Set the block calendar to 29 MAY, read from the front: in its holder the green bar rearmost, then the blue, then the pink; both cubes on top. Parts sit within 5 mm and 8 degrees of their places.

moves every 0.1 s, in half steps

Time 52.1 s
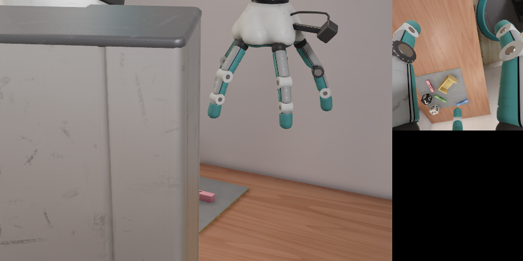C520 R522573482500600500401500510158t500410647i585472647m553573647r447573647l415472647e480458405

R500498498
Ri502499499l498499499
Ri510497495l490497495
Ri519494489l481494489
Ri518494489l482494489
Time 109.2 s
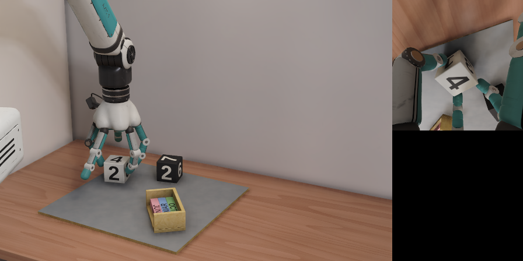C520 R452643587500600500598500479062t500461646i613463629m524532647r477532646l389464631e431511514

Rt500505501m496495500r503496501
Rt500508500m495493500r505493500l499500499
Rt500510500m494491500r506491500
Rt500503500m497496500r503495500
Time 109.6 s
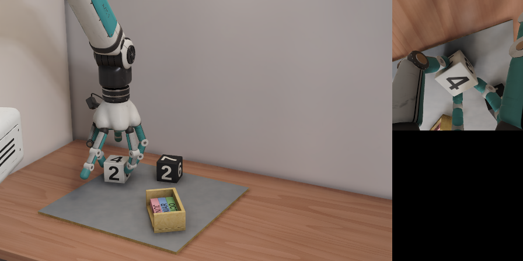C520 R452643587500600500598500479051t500467647i613463629m520527647r480527647l388464630e431511514

Rt500504498m498498498r501498498
Rt500508496i497501502m497495497r503495497l501500501
Rt500513494i494502505m495492495r505492495l504501504
R501494496500502500500i494502505m495491496r506491496l507502506
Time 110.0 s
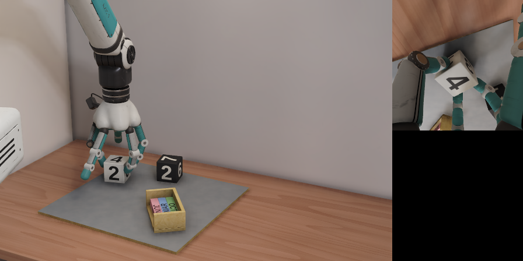C520 R452643587500600500598500479049t500467647i610464632m519527647r481527647l390464632e431511514

R510476484500510500500i494502505l507502506
R520456466500524500500i494502505l507502505
R535440442500542500500i494502505l505502504
R548440425500558500500i494502504
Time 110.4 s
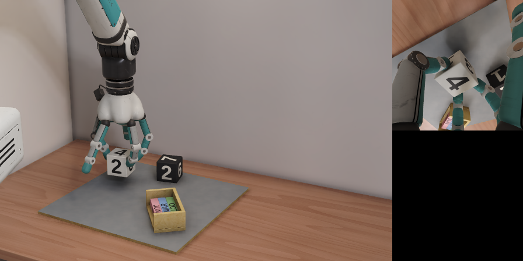C520 R457635580500600500592500462049t500468646i603466637m519526646r481527646l398467639e432502509

R554460416500564500500i494502504l504501503
R552484415500566500500i494502504r504491497l502501501
R552496415498566500500i493502504
R552498415498564500500
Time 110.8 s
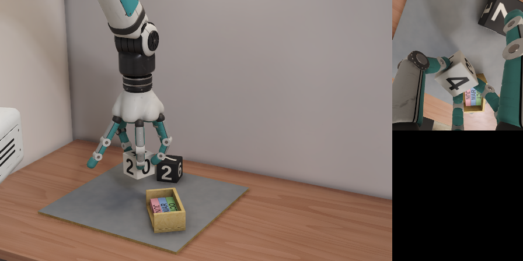C520 R466630564500600501568501427049t500468646i597468641m519526646r481527646l402468641e438492500

R552498415500564500500
R549498421500560500500i497501501m496491497
R536498438498546500500
R523498460498528500500i497501501
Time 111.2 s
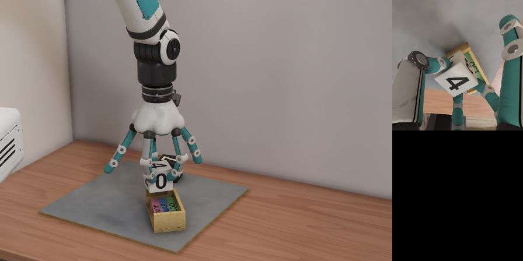C520 R478630546500600500526500403049t500468646i591470644m519526646r481527646l405469643e444487493

R510498482500514500500
hold
R500498498
hold
R498500498
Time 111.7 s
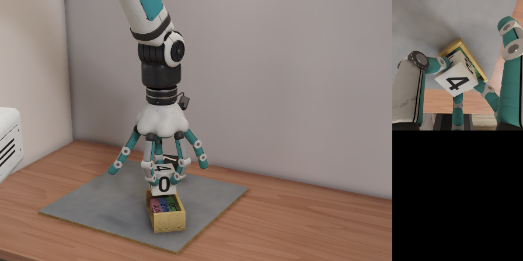C520 R479630544500600500520500402049t500468646i590471645m519526646r481527646l405470643e445486492

R498508500
R498518500498500498500
R500520500
R498520500500500500500
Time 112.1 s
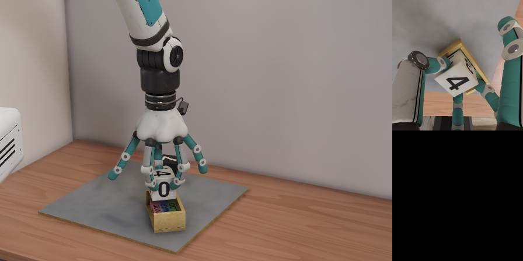C520 R479633544500600499520499402049t500468646i590471645m519526646r481527646l405470643e445489494

R500516498
R500512498m497490497
R500506498
R498504500
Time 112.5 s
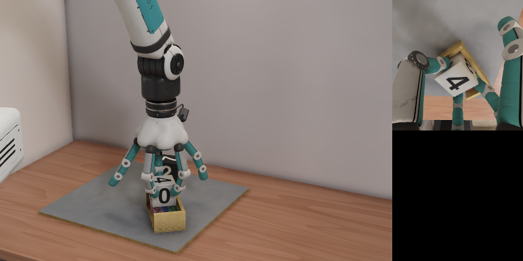C520 R479637544500600500520500402049t500468646i590471645m519526646r481527646l405470643e446491495

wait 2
Rt500511496r503491497l496498497
Rt500505498m498496498r501496498l498499499
R500500498t500500499m500500501r500501500l499500500
Rt500499500m500501500
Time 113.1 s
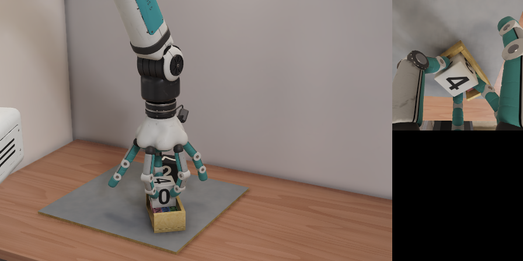C520 R479637544500600500520500402050t500466647i590471645m519526647r481527646l405469643e447491495

Rm501501500r500501500
Rt500499500r499501500
Rt500499500i503499499m502501500r498501500l497499498
Rt500496500i504499498m503504500r497503500l495498497
Rm503503500
Ri509497495l493498495
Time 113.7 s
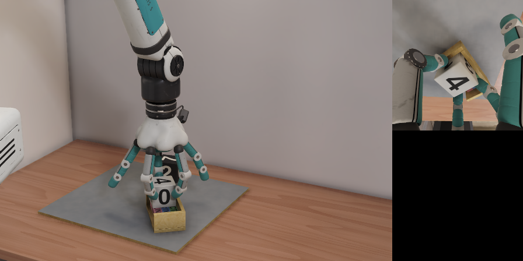C520 R479637544500600500520500402059t500462647i593470643m522530647r479530646l404469643e447491495

R498496498i512496492l489496492
R498478498i513496491r499500500l491497494
R500458500500498500500i511497492l487496490
R499450504500488500500i509497493l492497493
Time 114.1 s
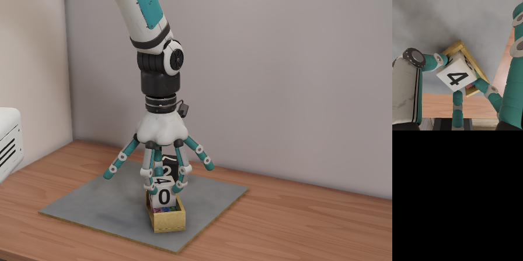C520 R479635544500600500520500402061t500461647i604466636m523531647r478531646l396466637e445488494

R498456510502474502500l493498494
R499474522501454504500i504499497
R501490533501438504500l498499498
R498498536503428505500
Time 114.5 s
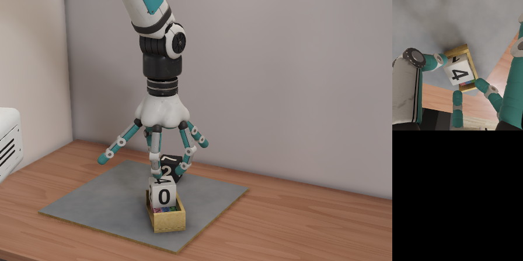C520 R479627549498600500550501413061t500461647i613463629m523531647r477531646l388464630e444487493

R498498536505426505500
R498498536505426505500l499500499
R498498536505426503500
R500500537507424504500
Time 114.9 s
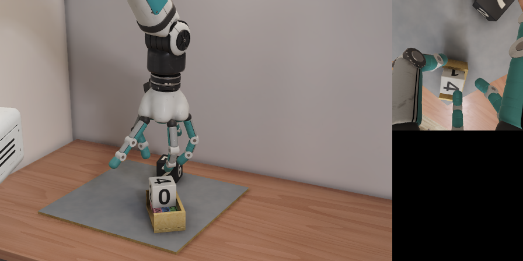C520 R479627557494600501588506453061t500461647i613464629m523531647r477531646l389464631e445491496

R500498537507424504500l498499498
R498498536507426504500
R498498536507426504500
R498498536509426504500
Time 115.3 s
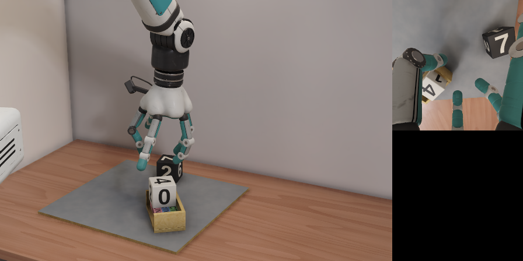C520 R478627566490600502599509507061t500461647i613464629m523531647r477531646l388463630e446496500

R500498537512426503500
R498498536512426503500
R498498536512426503500
R498500536512426503500
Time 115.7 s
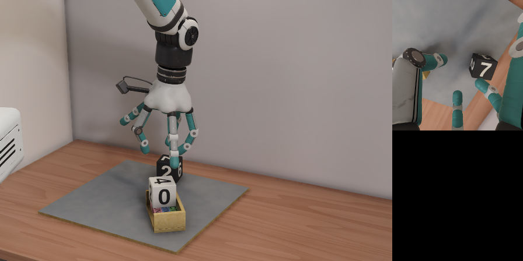C520 R478627574487599504580509559061t500461647i613464629m523531647r477531646l387463629e446501503

R500498537512426503500
R500498537514426503500
R498500536514426501500
R498504536516428502500
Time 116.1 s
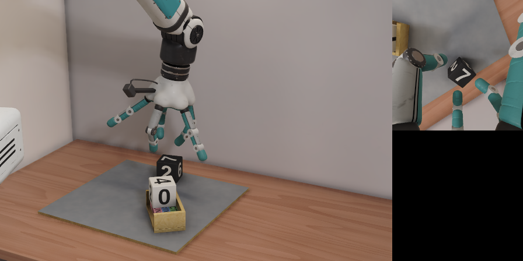C520 R478628582483598504537503593061t500461647i613464629m523531647r477531646l387463629e447508506

R498512534516432502500
R498526526512448501500
R498532516508464500500
R499522506
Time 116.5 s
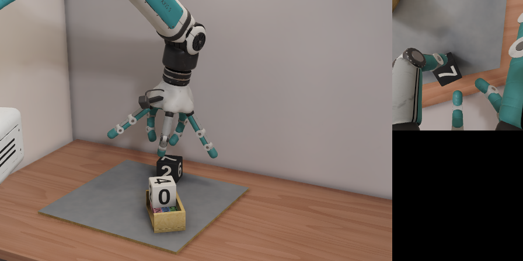C520 R477633589480598505498494600061t500461647i613464629m523531647r477531646l387463629e448518509

R500506500502496500500
hold
hold
R498510498
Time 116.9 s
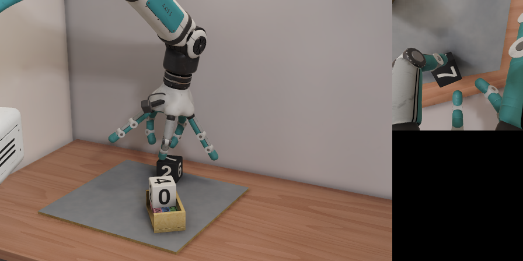C520 R478634589480598505496494600061t500461647i613464629m523531647r477531646l387463629e448519509

R498522500
R498528500500498500500
R498528498
R500522498
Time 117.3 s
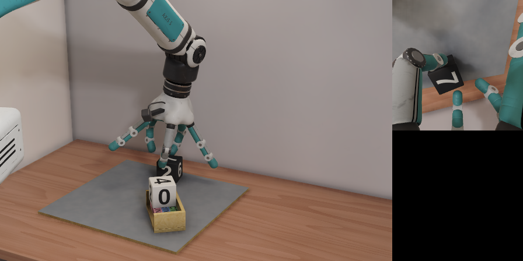C520 R477639589479598505495494600061t500461647i613464629m523531647r477531646l387463629e448523510

R500516498
hold
R498500498
hold
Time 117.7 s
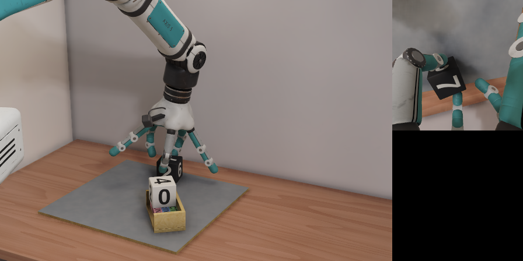C520 R477642589480598505495494600061t500461647i613464629m523531647r477531646l387463629e449525511

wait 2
Rt500502500m498498500r501499500
Rt500505500m496496500r503496500
Rt500505500
Rt500505500m497496500r503496500
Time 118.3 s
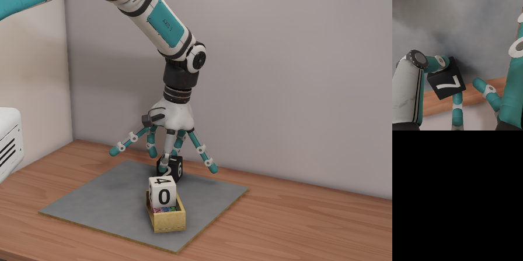C520 R477642589480598505495494600052t500466647i613464629m520527647r480528647l387463629e449525511

Rt500505500m497495500r503496500
Rt500505500r503496500
Rt500502499m499498499r501499499
Rt500505497i498500502m497497497r503495497l502501502
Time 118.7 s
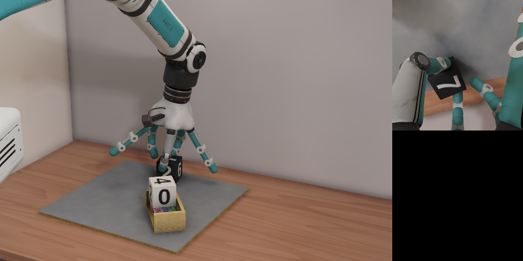C520 R477642589480598505495494600046t500469647i613464629m517523646r481527647l387463629e449525511

Rt500509495i495502505m496494496r505492496l505502505
Rt500510496i493502506m496495497r505491496l508503507
R498496498500500498500i493502506m497496499l508502506
R494494499498500489500i494502505r504490496l507502505
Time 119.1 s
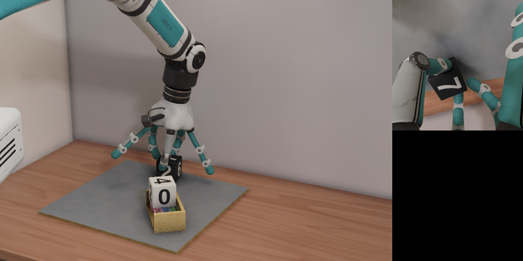C520 R477642589481598505495494600040t500471645i606466635m513518643r482527646l396466637e448524511

R489492502494500480500i494502505r505489496l506502505
R483492504492500470500l506502504
R479494503490500463500i496501503m499499500l506502504
R477494503489500457500
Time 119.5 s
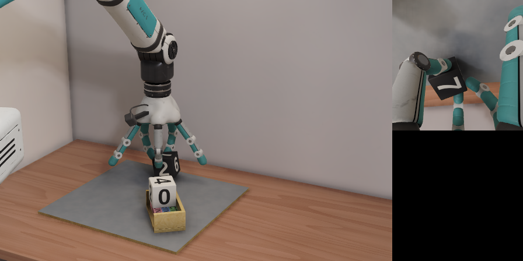C520 R475641590500600500494500600039t500471645i601467639m513517643r482527646l402468641e441519513

R477500503489500459500r505488496l504501502
R481504504494500472500
R485506503t500509497l504501502
R485508503l504501502
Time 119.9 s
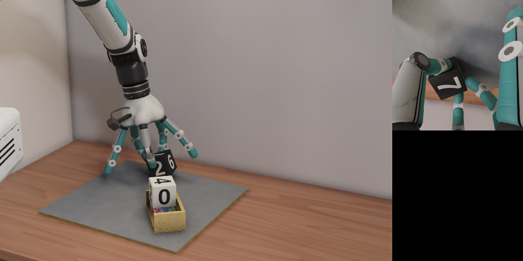C520 R471642591520598495495506600039t500471646i600467640m512517643r482527646l406469643e433519516

R481508504500500502500
R477510501502500509500
R479516501503500515500l502501501
R484520500504500519500
